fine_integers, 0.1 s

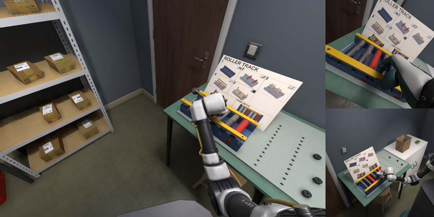R 496 -361 117, 15 5 -99, 51 -86 4, 18, tips 15 30 125, 23 63 125, 7 63 126, -10 43 56, -22 41 51. Base. Camera 72 -21 653, 69 -14 -71, -20 -98 0
49596,-36117,11677,-30139,-8280,-2539,1760,1488,3034,12459,2324,6329,12519,691,6259,12559,-999,4304,5568,-2159,4134,5088,0,0,0

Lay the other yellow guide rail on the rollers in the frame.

49561,-36070,11227,-30145,-8280,-2546,271,1507,4221,12152,2302,5923,12438,629,5632,12320,-1013,4334,5537,-2088,4053,5142,0,4,0
